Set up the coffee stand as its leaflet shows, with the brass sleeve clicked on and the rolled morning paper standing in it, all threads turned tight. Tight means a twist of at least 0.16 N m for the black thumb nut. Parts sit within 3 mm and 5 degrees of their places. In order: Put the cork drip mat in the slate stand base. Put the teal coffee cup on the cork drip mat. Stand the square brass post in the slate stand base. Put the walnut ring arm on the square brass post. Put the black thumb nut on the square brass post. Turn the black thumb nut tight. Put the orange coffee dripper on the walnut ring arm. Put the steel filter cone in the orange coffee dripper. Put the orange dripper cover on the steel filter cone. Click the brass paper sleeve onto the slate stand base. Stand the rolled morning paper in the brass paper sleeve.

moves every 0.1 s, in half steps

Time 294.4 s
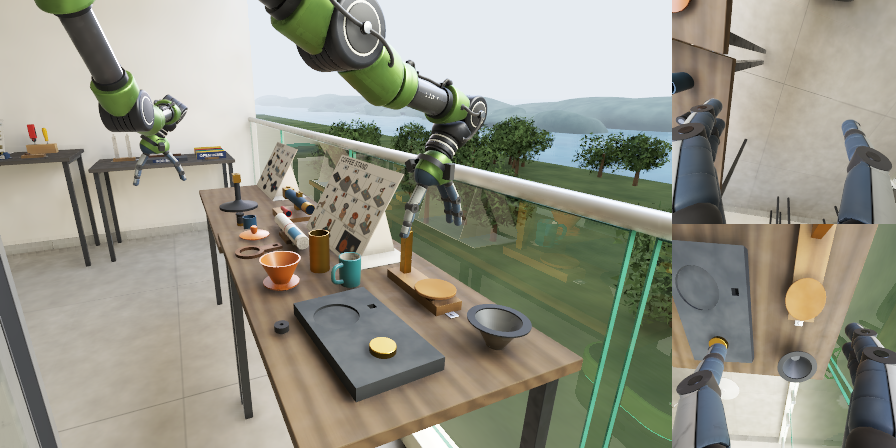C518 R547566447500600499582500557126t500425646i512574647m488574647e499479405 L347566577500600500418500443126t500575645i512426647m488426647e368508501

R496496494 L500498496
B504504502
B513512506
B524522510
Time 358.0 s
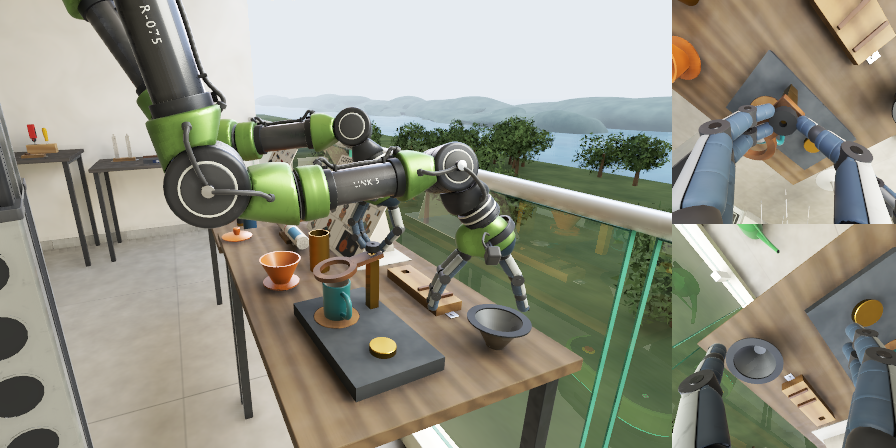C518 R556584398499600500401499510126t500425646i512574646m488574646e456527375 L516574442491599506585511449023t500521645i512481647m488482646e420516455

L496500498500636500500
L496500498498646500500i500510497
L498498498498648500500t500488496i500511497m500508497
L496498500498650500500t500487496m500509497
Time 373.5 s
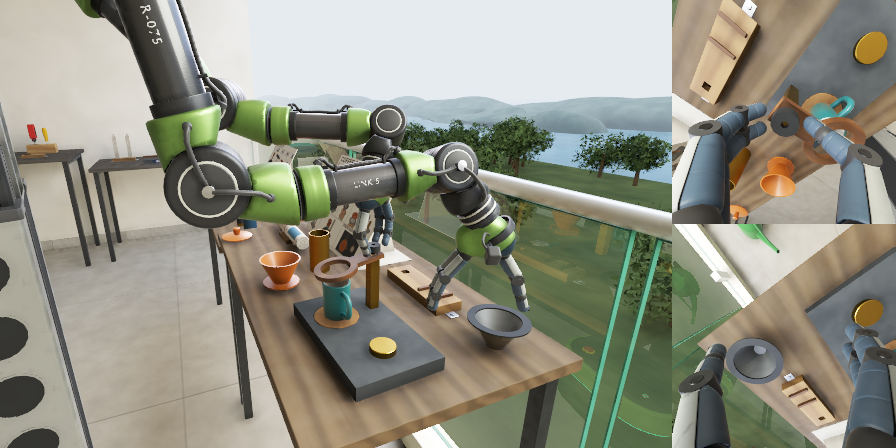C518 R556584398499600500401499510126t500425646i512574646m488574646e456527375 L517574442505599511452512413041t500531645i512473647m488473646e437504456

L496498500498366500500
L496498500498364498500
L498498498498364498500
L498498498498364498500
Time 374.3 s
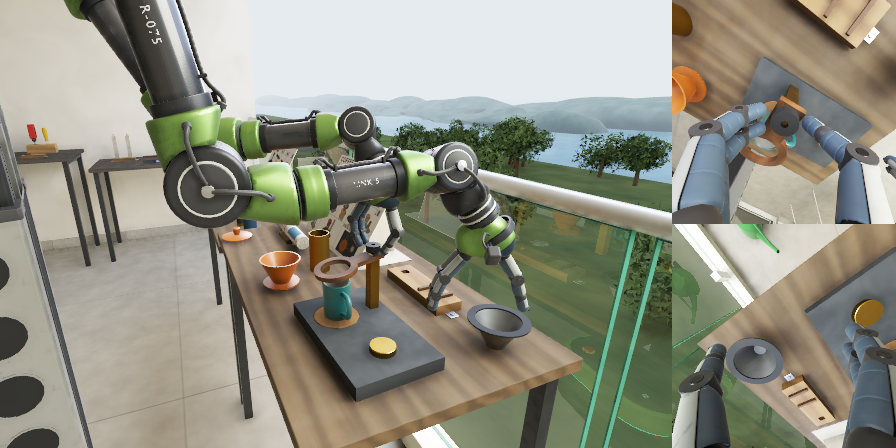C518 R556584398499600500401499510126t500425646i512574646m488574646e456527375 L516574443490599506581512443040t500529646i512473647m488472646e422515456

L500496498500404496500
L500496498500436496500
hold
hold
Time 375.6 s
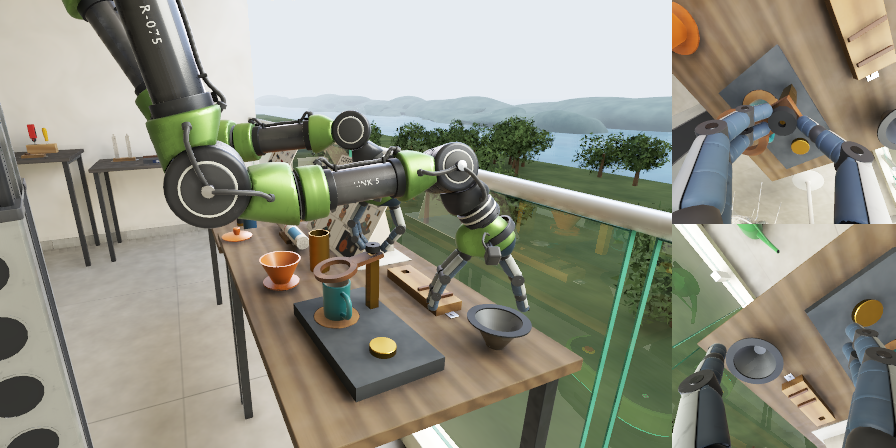C518 R556584398499600500401499510126t500425646i512574646m488574646e456527375 L517574442490599503596511475026t500522645i512479646m488478646e419517454

Lt500501500i500501500m500505500
Lt500501500i500499500m500501500
Lt500494498i500504499m500503499
Lt500487496i500508497m500506498
Lt500490497i500507498m500504498
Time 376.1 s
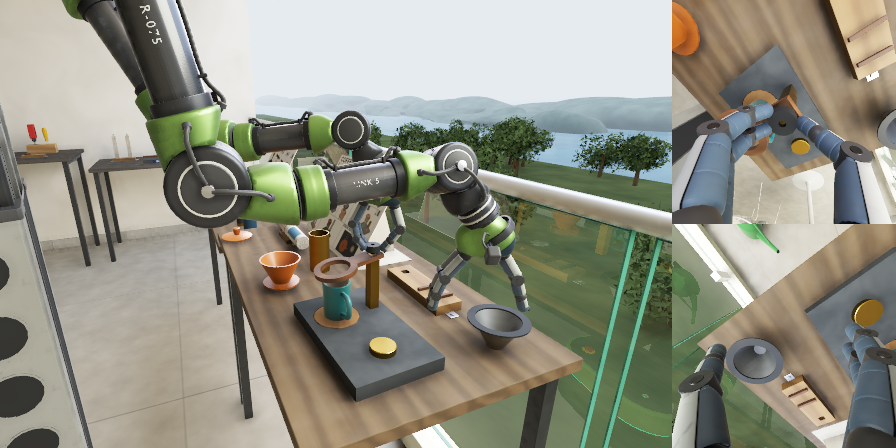C518 R556584398499600500401499510126t500425646i512574646m488574646e456527375 L517574442490599503596511475024t500521645i512480647m488480647e419517454

L498498500500504500500t500491497i500508498m500506498
L496498498500524500500t500491497m500507498
L496498498502550500500
L496498498502586500500
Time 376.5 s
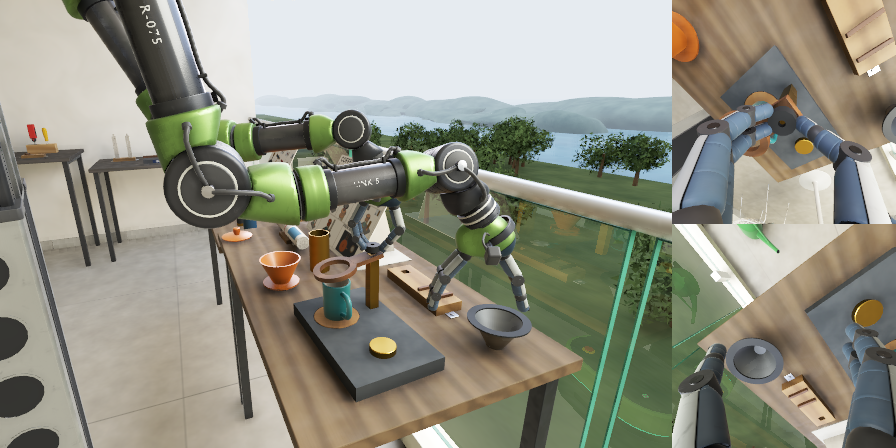C518 R556584398499600500401499510126t500425646i512574646m488574646e456527375 L516574442490599504593511466023t500521645i512480647m488480646e419516455

L496498500502614500500m500506498
L496498500500636500500
L496498500498646500500
L498498498498650500500t500490497i500510497m500507498
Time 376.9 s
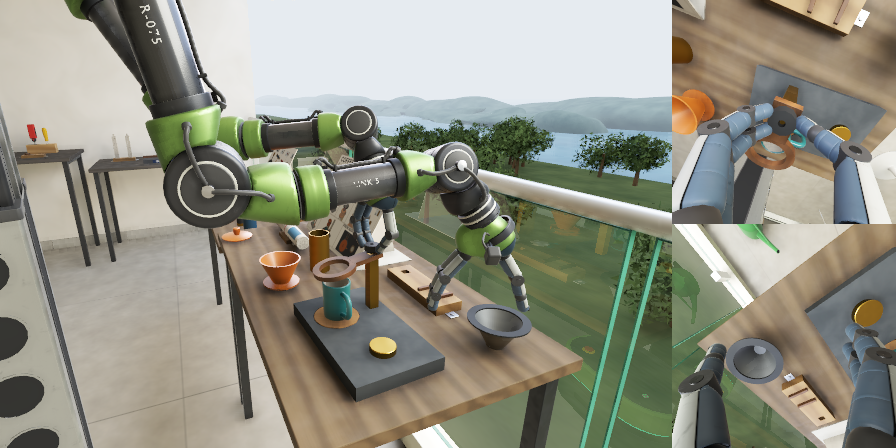C518 R556584398499600500401499510126t500425646i512574646m488574646e456527375 L516574442494599511553513416023t500520645i512480647m488480646e423514456

L496498498496650500500t500488496i500511496m500508497
L496498498496650500500t500487496i500512496m500509497
L496498498498650500500
L496498500498650500500
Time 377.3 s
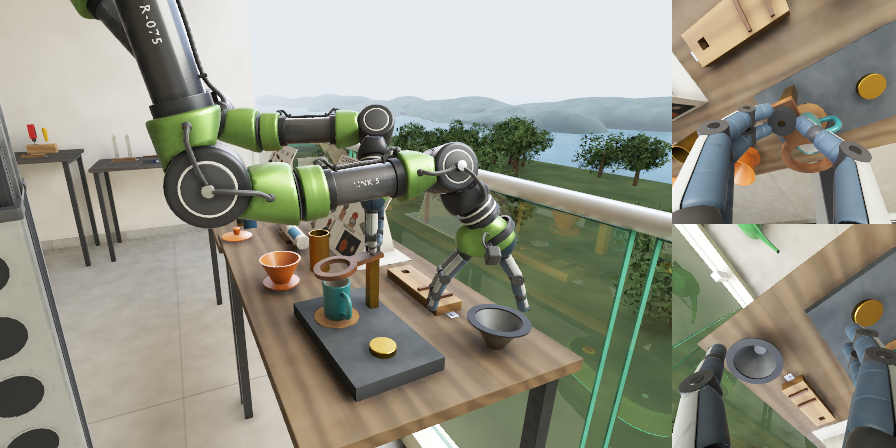C518 R556584398499600500401499510126t500425646i512574646m488574646e456527375 L516574442504599511476512404023t500520645i512480647m488481646e432508457

L496498500498648502500m500509497
L496498500500630502500
L494498500500604504500
L494496500500568502500t500490497i500510497m500507498
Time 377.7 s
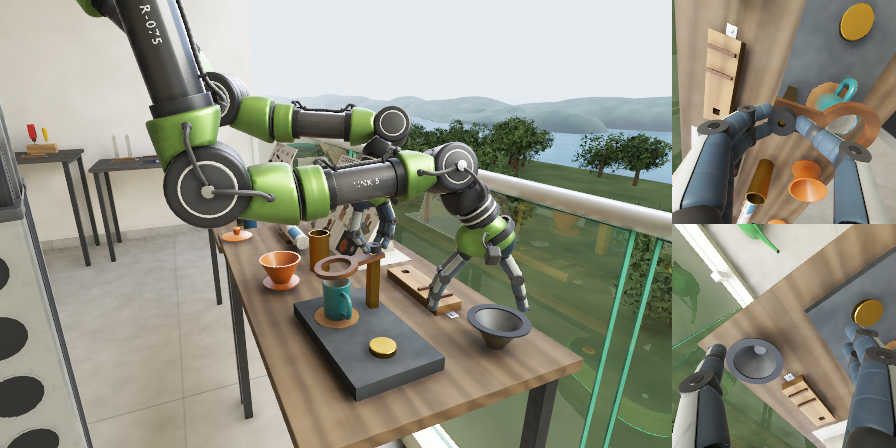C518 R556584398499600500401499510126t500425646i512574646m488574646e456527375 L516574442510599506418512444023t500520645i512480647m488481646e440501455

Lt500491497i500509497m500506498
Lt500492497
L498498500
hold
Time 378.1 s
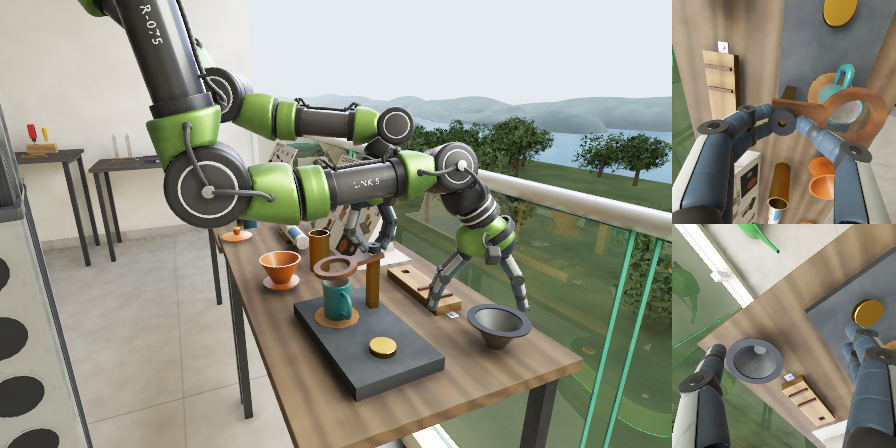C518 R556584398499600500401499510126t500425646i512574646m488574646e456527375 L516574442510599504410511457023t500521645i512480647m488481646e441500454

hold
hold
L498496500500498500500t500493498i500506498m500504499
L498496500500494500500t500498500i500502500m500501500
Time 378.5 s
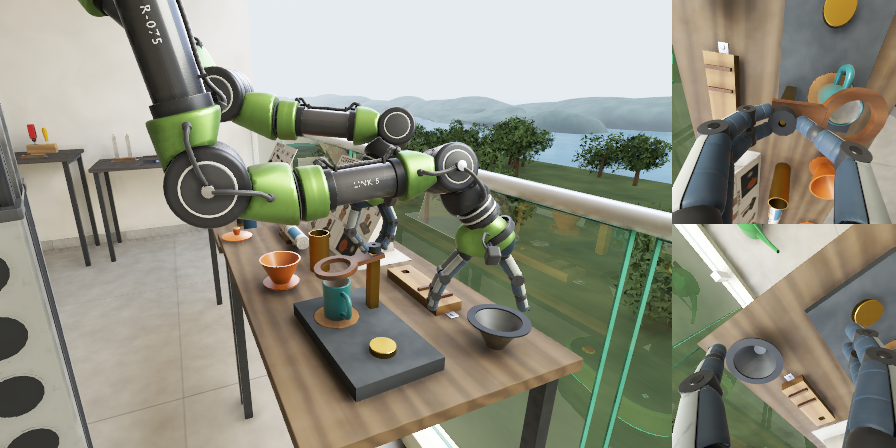C518 R556584398499600500401499510126t500425646i512574646m488574646e456527375 L516574442510599504410511457024t500521645i512480647m488481646e441500454

L498496500500484500500t500501500i500499500m500499500
L498496500500472500500t500502500i500498500m500498500
L498498500500448500500t500503500i500497500m500497500
L496498500500424500500t500504500i500496500m500496500
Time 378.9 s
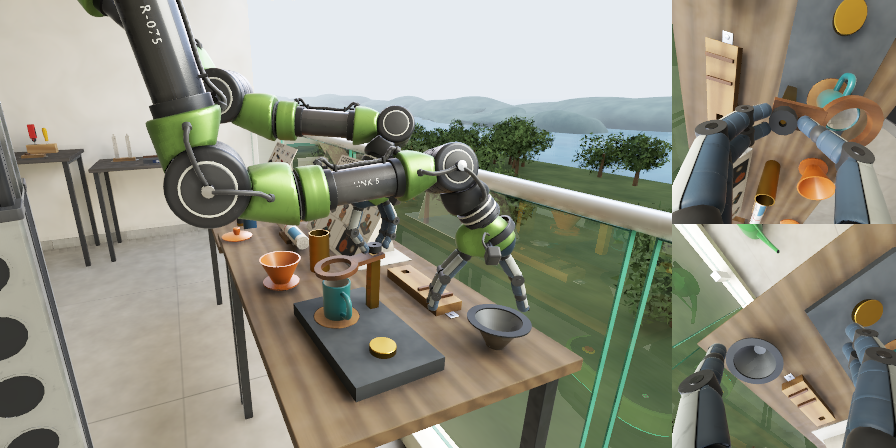C518 R556584398499600500401499510126t500425646i512574646m488574646e456527375 L516574442509599506419511442030t500524645i512478647m488478646e441500454

L496500500500400500500t500505500i500494500m500494500
L498498500500382500500t500505500
L496498500498372500500t500502500
L496498498498366498500
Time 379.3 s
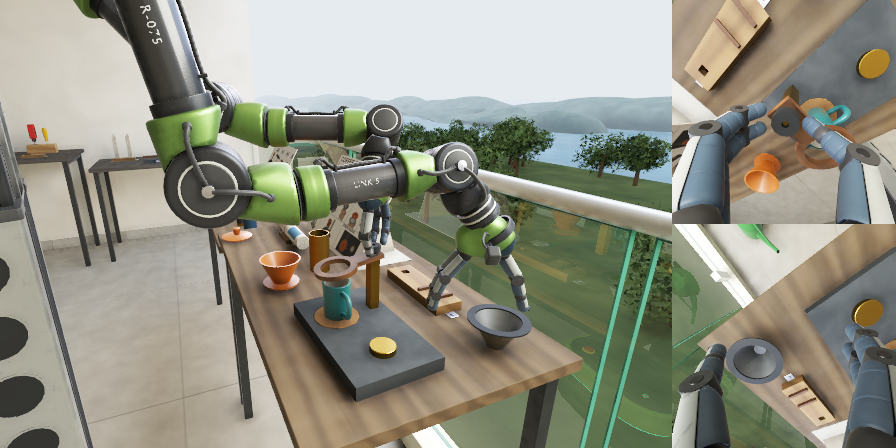C518 R556584398499600500401499510126t500425646i512574646m488574646e456527375 L517574442503599511468511406039t500529645i512473647m488473646e435506456

L496498498498364498500
L498498498498364498500
L498496498498364498500
L498498498498366498500
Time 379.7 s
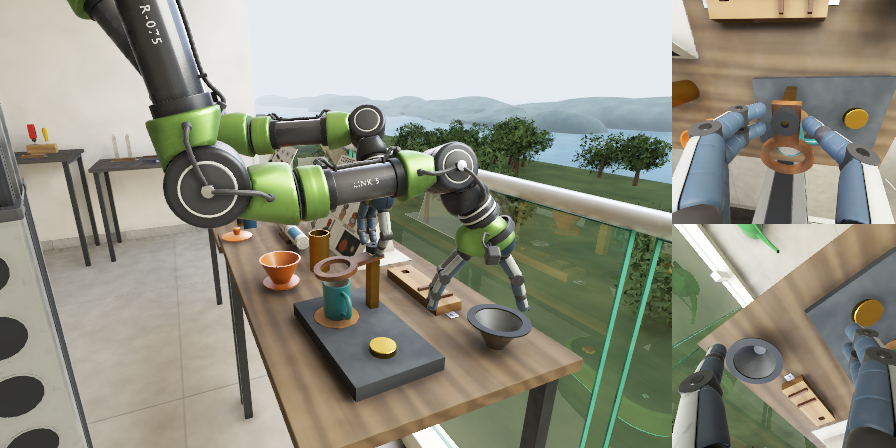C518 R556584398499600500401499510126t500425646i512574646m488574646e456527375 L516574442495599511540512409039t500529645i512472647m488473646e426512457

L498498498498366498500
L498498498498368498500
L500496500500382498500
L500496498500402496500
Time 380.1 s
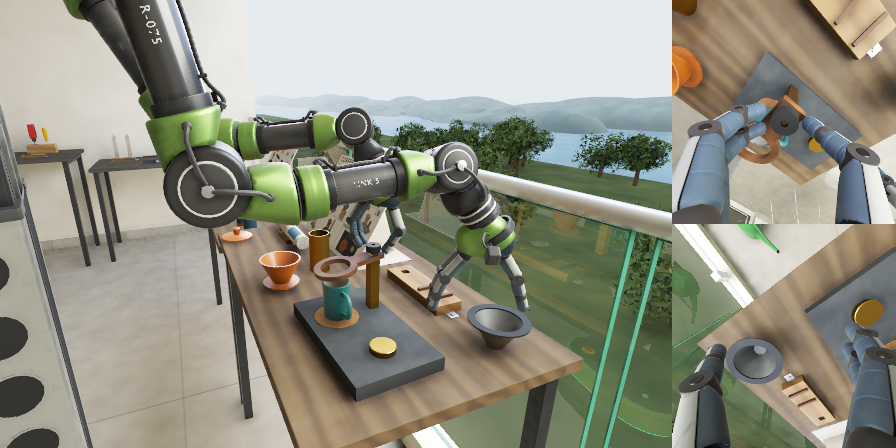C518 R556584398499600500401499510126t500425646i512574646m488574646e456527375 L516574442489599505588512455039t500529645i512472647m488473646e421516455

L500498498500436496500
hold
hold
hold
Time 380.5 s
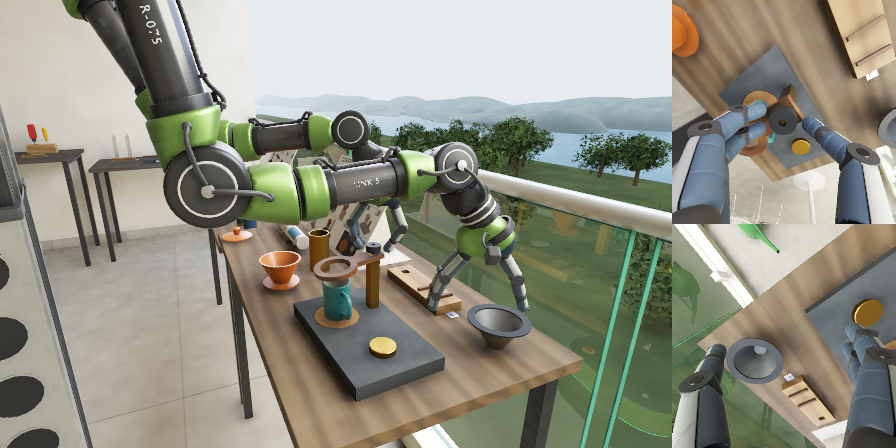C518 R556584398499600500401499510126t500425646i512574646m488574646e456527375 L517574442490599503596510474039t500529645i512472647m488473646e419517454

L496498500500498500500
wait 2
Lt500496500i500505500m500504500
Lt500495500
Li500506500m500504500
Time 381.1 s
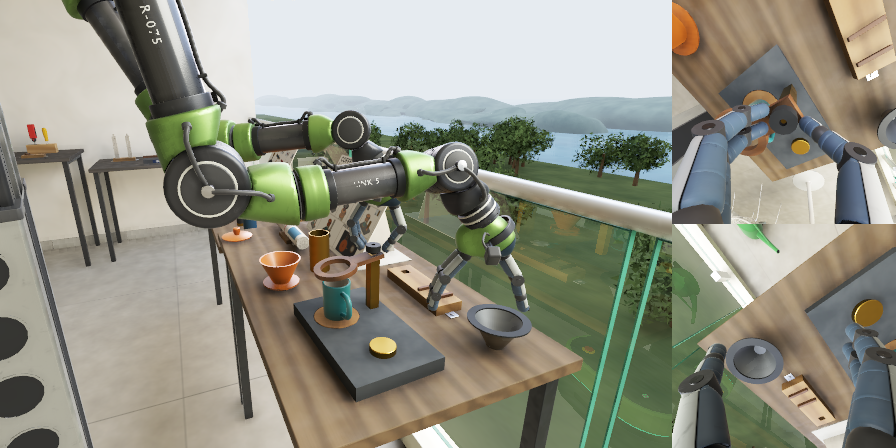C518 R556584398499600500401499510126t500425646i512574646m488574646e456527375 L517574442490599503596511475032t500525645i512476647m488476646e419517454

Lt500495500i500506500m500504500
Lt500495500i500506500m500504500
Lt500495500i500506500m500504500
Lt500501500i500501499m500504500
Lm500504500
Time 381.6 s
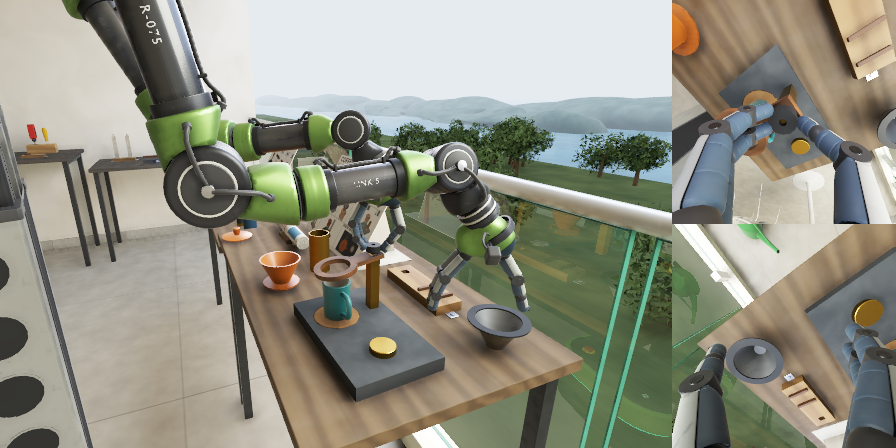C518 R556584398499600500401499510126t500425646i512574646m488574646e456527375 L517574442490599503596511475026t500524646i512480647m488481647e419517454

Lt500496499i500504499m500501500
Lt500489497i500508498m500504499
Lt500487496i500510498m500505498
Lm500506497
L498498500500504500500i500510497
L496498500500524500500t500490497
L496498500500550500500m500506498
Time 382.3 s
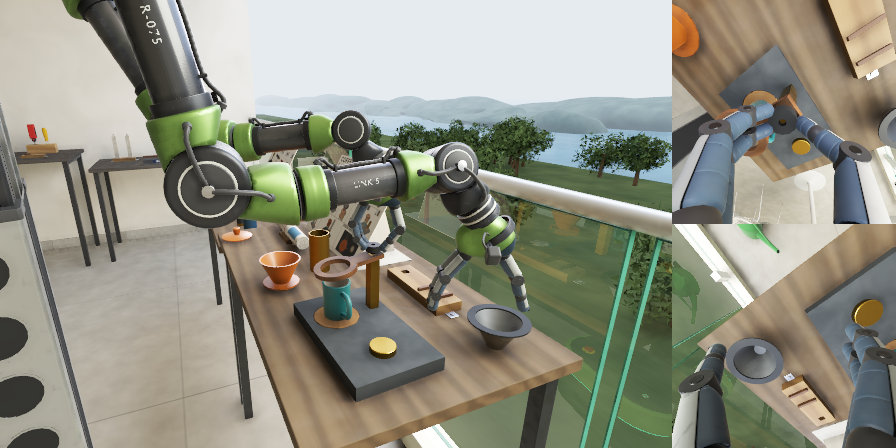C518 R556584398499600500401499510126t500425646i512574646m488574646e456527375 L517574442490599503595511472023t500521645i512481647m488481646e419517454

L496500500500584500500
L496500500500614500500
L496500500500634500500
L496498500500646500500m500506498
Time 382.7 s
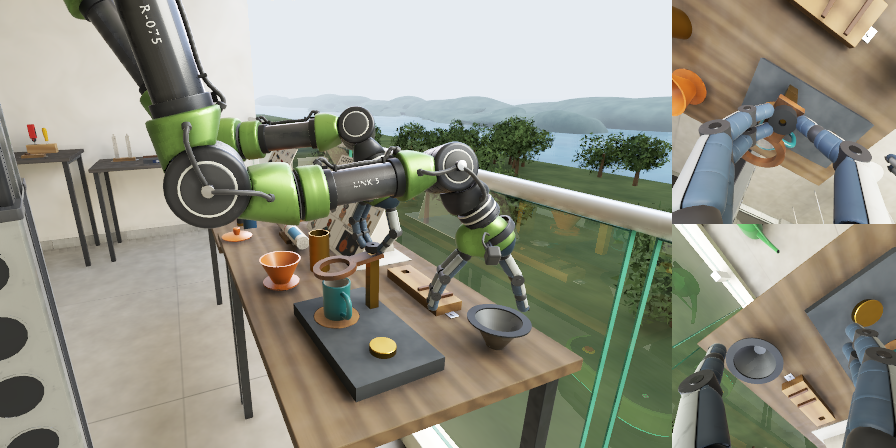C518 R556584398499600500401499510126t500425646i512574646m488574646e456527375 L516574442492599509568512428023t500521645i512481647m488481646e422515456

L496498498498650500500t500488496i500512496m500508498
L496500498498650500500t500487495i500513495
L496500500498650500500t500486495m500509497
L496498500498650500500
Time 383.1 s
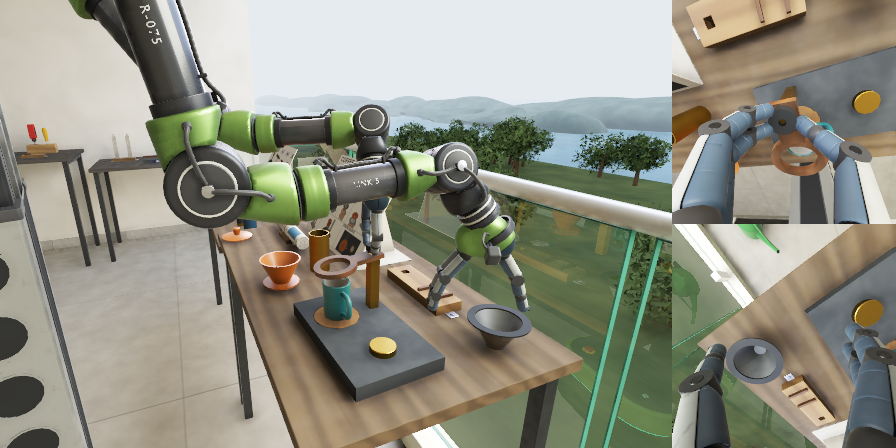C518 R556584398499600500401499510126t500425646i512574646m488574646e456527375 L516574442501599512496512401022t500520645i512481647m488482646e430510457

L496498500498650502500i500514496
L496498500498648502500
L494498500500630504500
L494498500500604504500
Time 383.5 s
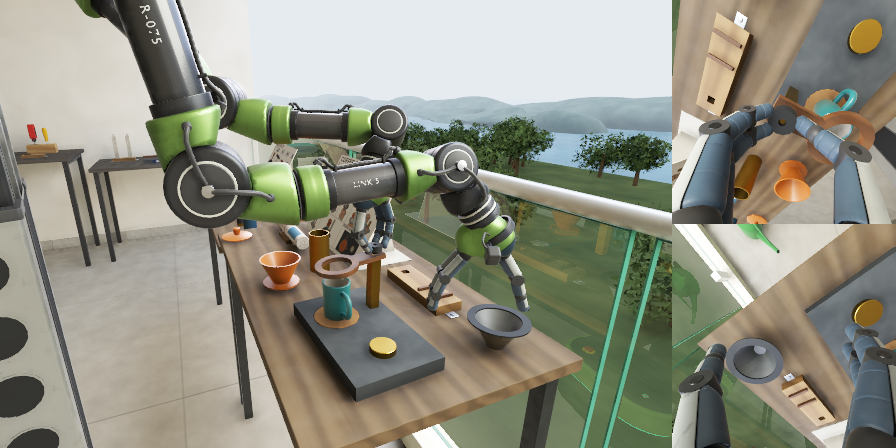C518 R556584398499600500401499510126t500425646i512574646m488574646e456527375 L516574442510599507427512433022t500520645i512480647m488482646e439503455

L494498500500568502500
hold
Lt500489497i500512496m500507498
Lt500491497i500511496m500506498
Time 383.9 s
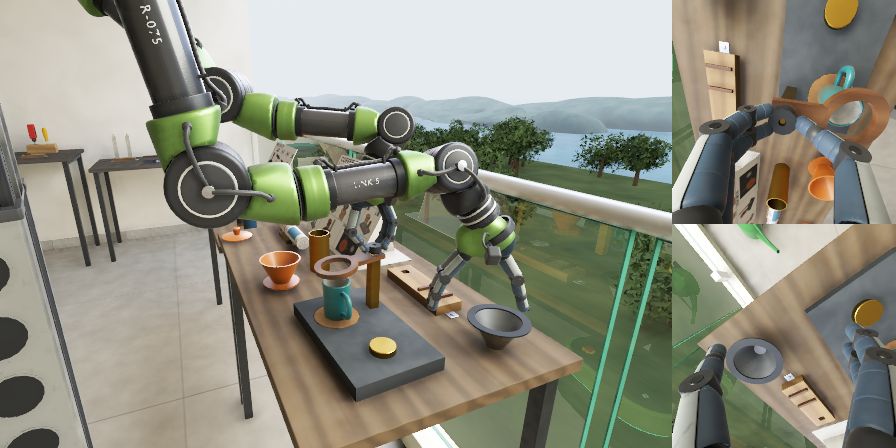C518 R556584398499600500401499510126t500425646i512574646m488574646e456527375 L516574442510599504411511457022t500520645i512481647m488482646e441500454

hold
Li500510497
Lt500493498i500508498m500504499
L496500500502498500500t500497499i500503499m500501499
L496500500502494502500t500501500i500499500m500499500
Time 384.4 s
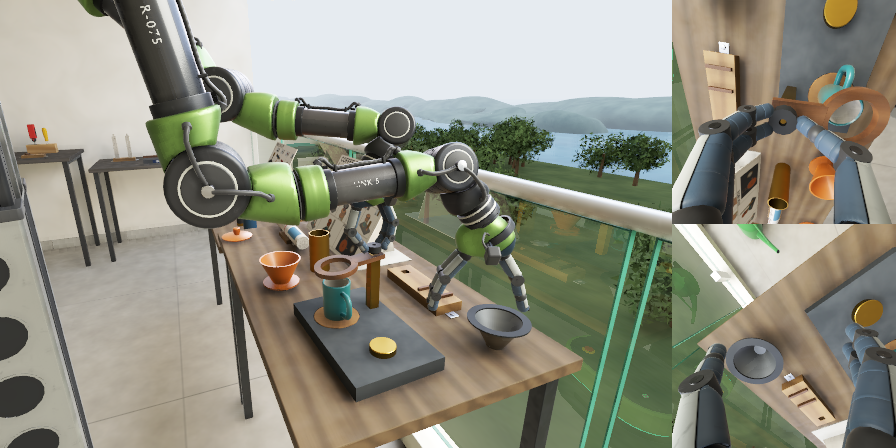C518 R556584398499600500401499510126t500425646i512574646m488574646e456527375 L516574442510599504411511457024t500522645i512480647m488481646e441500454

L498500500502486502500t500502500i500498500m500498500
L498500500500472500500t500503500i500497500m500497500
L498498500500448500500t500504500i500496500m500496500
L498498500500424500500t500506500i500493499m500494500
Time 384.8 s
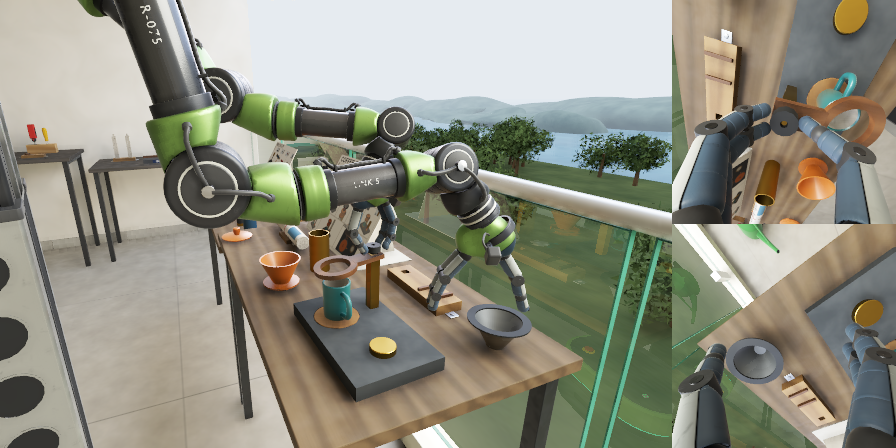C518 R557584398499600500401499510126t500425646i512574646m488574646e456527375 L516575442508599507419511442032t500526645i512477647m488478646e441500454

L498498500500400500500t500506500m500494500
L496498500500382500500t500502500
L496498500500372498500i500499500
L496498498498366498500
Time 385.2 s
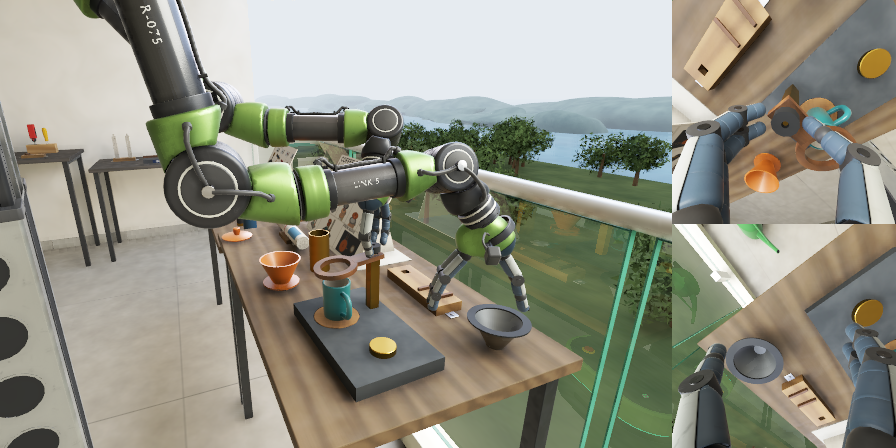C518 R556584398499600500401499510126t500425646i512574646m488574646e456527375 L517575442503599511468512406040t500529645i512472646m488473646e435505456

L498498498498366498500
L498498498498364498500
L498496498498364498500
L498498498498364498500
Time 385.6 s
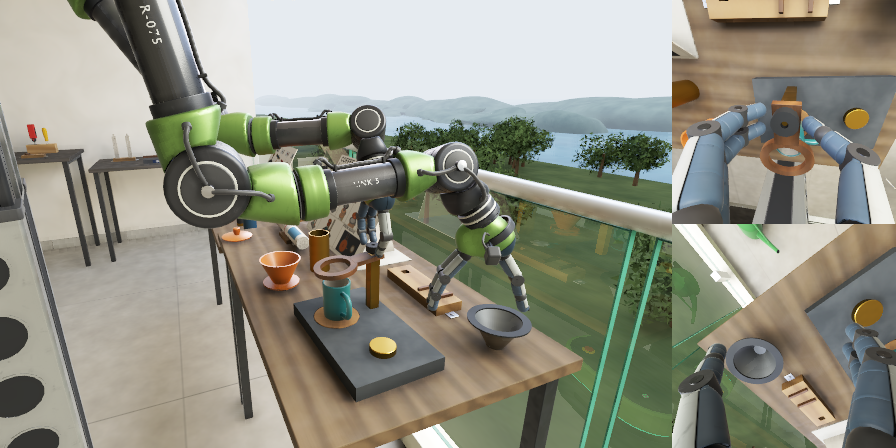C518 R556584398499600500401499510126t500425646i512574646m488574646e456527375 L516575442495599511540512409040t500529645i512472646m488472646e427512457

L498498498498366498500
L498498500498368498500
L498496500498382496500
L498498498500404496500
